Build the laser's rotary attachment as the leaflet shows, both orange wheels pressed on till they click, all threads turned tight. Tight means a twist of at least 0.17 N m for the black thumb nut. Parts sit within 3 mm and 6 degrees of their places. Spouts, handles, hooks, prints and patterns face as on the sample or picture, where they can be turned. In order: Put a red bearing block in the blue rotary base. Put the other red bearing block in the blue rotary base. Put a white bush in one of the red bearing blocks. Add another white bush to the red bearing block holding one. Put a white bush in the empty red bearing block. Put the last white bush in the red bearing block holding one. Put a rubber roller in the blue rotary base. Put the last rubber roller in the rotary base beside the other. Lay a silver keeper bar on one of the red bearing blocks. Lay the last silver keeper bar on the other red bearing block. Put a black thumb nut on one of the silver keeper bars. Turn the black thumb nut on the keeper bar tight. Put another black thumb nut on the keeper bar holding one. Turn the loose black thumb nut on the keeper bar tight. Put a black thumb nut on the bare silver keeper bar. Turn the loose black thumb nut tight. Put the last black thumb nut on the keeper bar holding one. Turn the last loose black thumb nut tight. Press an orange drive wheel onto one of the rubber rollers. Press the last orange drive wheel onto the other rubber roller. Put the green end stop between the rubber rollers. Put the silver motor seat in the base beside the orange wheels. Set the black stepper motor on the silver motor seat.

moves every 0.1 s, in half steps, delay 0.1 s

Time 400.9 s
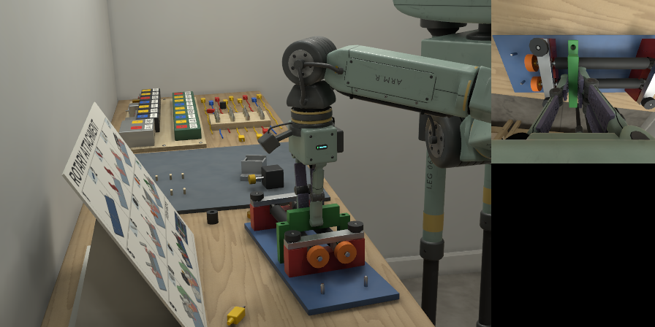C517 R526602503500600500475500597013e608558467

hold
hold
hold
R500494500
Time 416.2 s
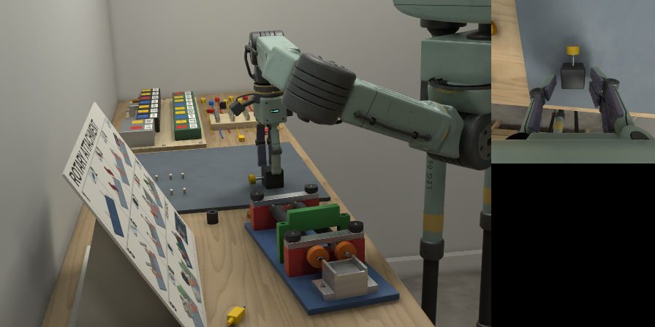C517 R513610598500600500477500597058e530553509

R501528501
R500516500
hold
R500500500
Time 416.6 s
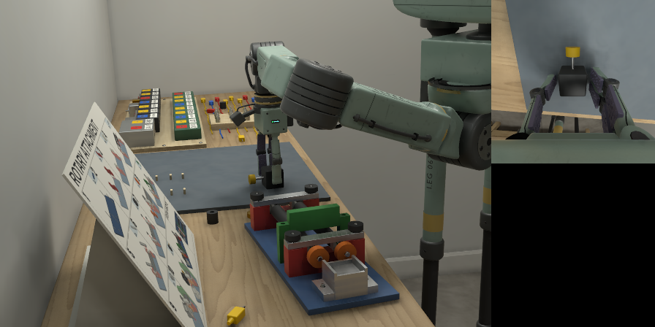C517 R513614598500600500477500597058e529555509

R501500501500498500475
hold
R500500500500500500500
hold
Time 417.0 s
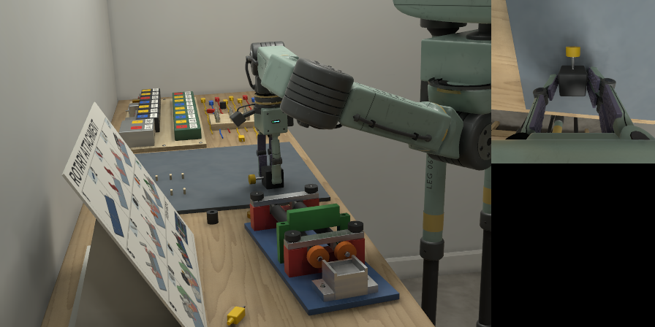C517 R513614598500600500476500597043e529555509

hold
hold
hold
hold
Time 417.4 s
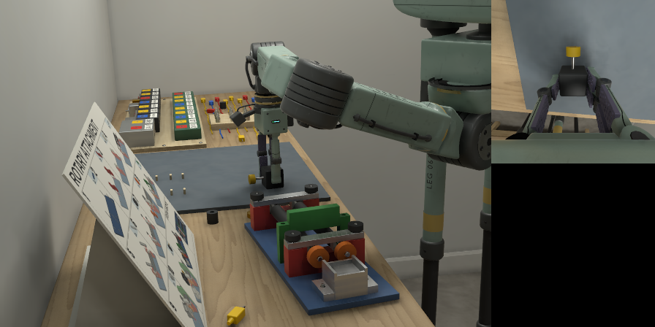C517 R513614598500600500476500597042e529555509

R500474497
R500448492500502500500
R504426469500510500500
R510422445500520500500e532492458
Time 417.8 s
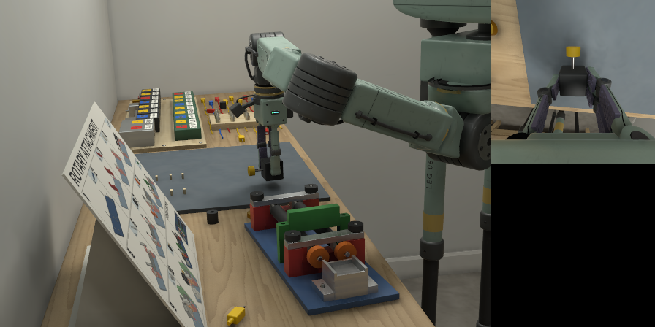C517 R514605595500600500479500598041e532552507

R514434417500530500500
R517454403499534499500
R519470393499538499500
R519480390499540499500e569526421
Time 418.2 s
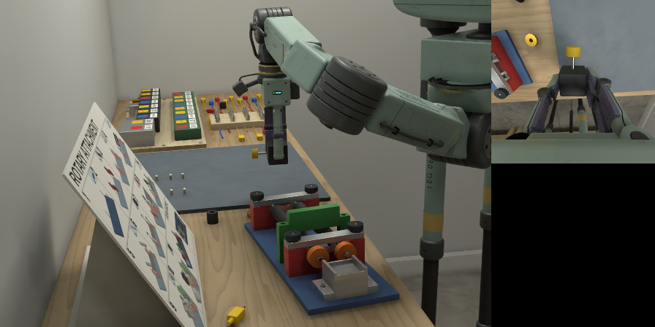C517 R517594576500600501502499600041e542555492

R518486389497540500500e583514425
R519488388497540500500e598500430
R519488390499538499500e606496436
R521488392499538499500e614488447
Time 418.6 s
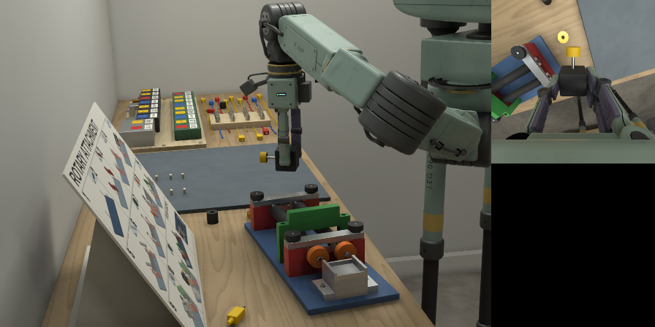C517 R521591554500600501530499595041e562557477

R518488389500540500500e614494456
R519488390500540500500e612494466
R518488392497538500500e607490475
R519488390497538500500e604490484
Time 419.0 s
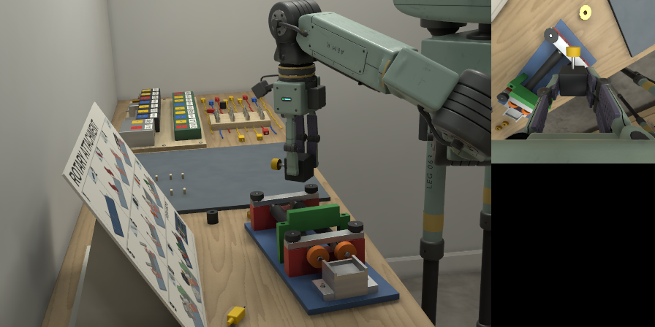C517 R525589531500600501556499583041e585556469

R519488390500538500500e604488492
R519488388500540500500e595492497
R518488389499540501500e583494502
R518488389497538500500e573492506
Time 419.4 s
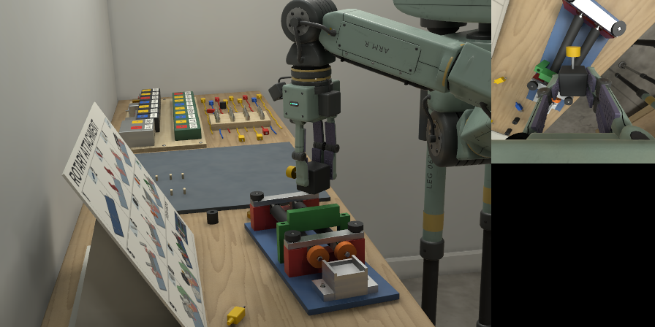C517 R529587508500600501577499564041e605555468

R518490392497538500500e563490510
R518494395499538499500e556488511
R516504402500534500500e542504505
R514512411499530501500e532508503
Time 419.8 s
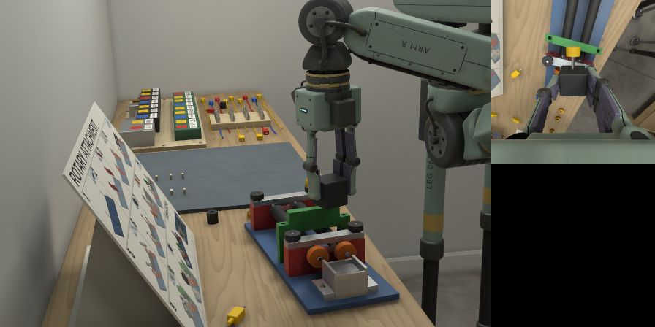C517 R533586486500600501591499542041e617554470

R510522431497524500500e527500505
R508526449497518500500e518504502
R504532466500512500500e513516496
R503540476500510500500
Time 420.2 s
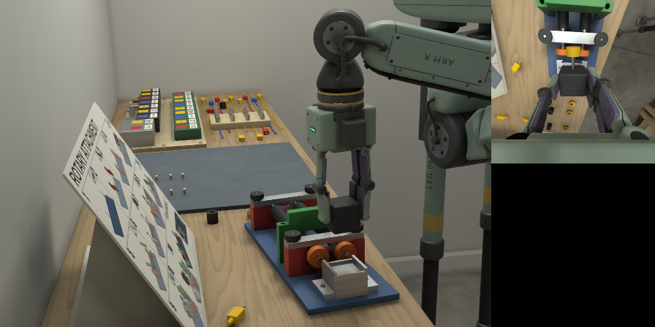C517 R535592474500600500596500528041e621556470

R502542485
R500538494
R501522499
R501508501
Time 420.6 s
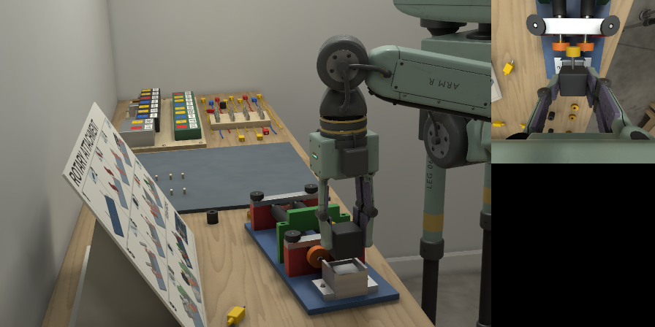C517 R535600472500600500596500526041e622560469

hold
hold
hold
R499502499
R499506499
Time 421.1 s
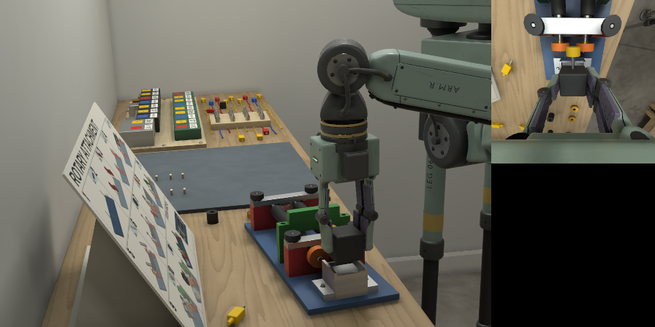C517 R535600472500600500596500526041e622561469

R499510501
R499508501
R500508500
R500508500
